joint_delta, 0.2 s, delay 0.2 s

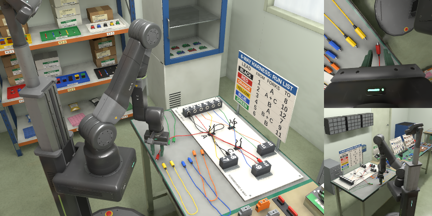R joints -53 46 134 -36 0 -1, 259 178 34, 0 0 -100, -100 0 0, 32. Torso joints 503. Base. Camera 547 -895 1054, -19 80 -56, 98 21 -4

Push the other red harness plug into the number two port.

R540499500312500649500 B489492500
